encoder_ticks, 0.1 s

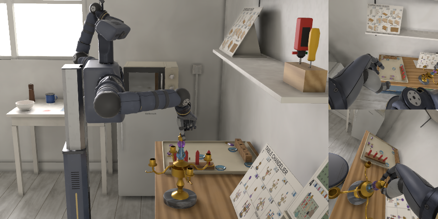R joints 41 96 -41 124 118 -60 -42, 375 -320 303, -1 -2 -100, 42 91 -2, 6, tips 4 33 123, 18 63 125, 7 45 70, -10 41 63, -21 41 56. L joints 82 126 -8 101 148 -106 49, 122 381 686, 17 -62 -77, -97 -26 -1, 27, tips 15 -18 124, 15 -76 125, 6 -44 74, -10 -40 66, -21 -39 59. Torso joints 744. Base. Camera 107 -1798 829, 12 96 -26, 99 -12 1
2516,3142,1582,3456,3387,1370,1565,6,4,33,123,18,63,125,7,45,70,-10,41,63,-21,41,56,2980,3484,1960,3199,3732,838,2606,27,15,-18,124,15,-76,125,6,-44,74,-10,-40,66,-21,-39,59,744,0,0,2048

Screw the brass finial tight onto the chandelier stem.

2517,3152,1582,3465,3389,1374,1569,0,14,28,124,15,67,125,7,45,69,-10,41,63,-22,41,56,2984,3485,1959,3197,3733,834,2605,27,15,-18,124,15,-75,125,6,-44,74,-10,-40,65,-21,-40,59,744,0,0,2048
